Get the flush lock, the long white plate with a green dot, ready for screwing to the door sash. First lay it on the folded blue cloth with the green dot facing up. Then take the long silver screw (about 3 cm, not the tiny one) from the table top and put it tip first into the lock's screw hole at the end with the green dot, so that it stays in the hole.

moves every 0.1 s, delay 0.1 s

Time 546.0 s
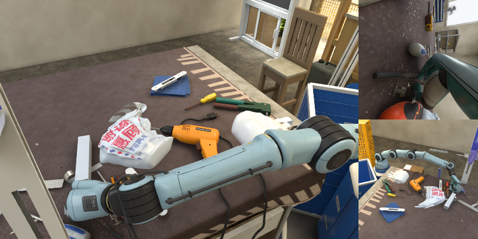C539 R436661357481571568403498476002t520541628i521571630m507552589r488548579l475546571e579613363

R501501500t500504500i500495500
Rt500503500i500495500
hold
Rt500503500i500495500
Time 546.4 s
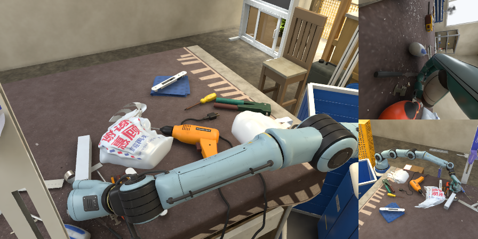C539 R436661357481571568403498476000t520546628i522566630m508552588r488548579l475546571e579613363

Rt501503500i501495500
Rt500500499i500499499
Rt501502498i501497498m500500498r500500498l500501498
Rt501503497i501497497m500500496r500500496l501500497
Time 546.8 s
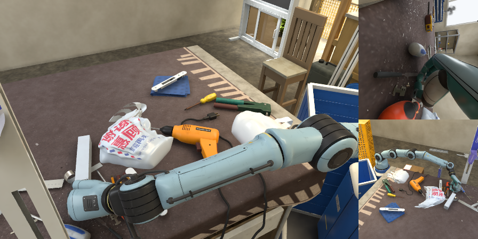C539 R436661357481571568403498476000t520545628i522565630m508552588r488548578l474546571e579613363

Rt501504498i501496498l501501497
Rm500500496r500500496l501501497
Rm500500496r500500497l501501497
Rm500500496r500500497l500500497
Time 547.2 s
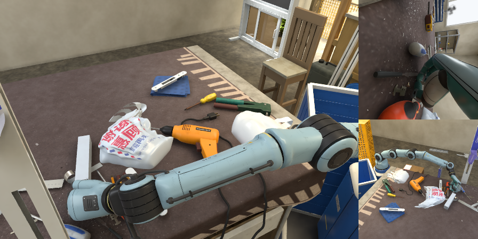C539 R436661357481571568403498476000t521545628i523565630m508552583r488548573l475548567e579613363

Rm500500496r500501497l500500497
hold
Rm500501497r500501497l500501498
hold
R501500500
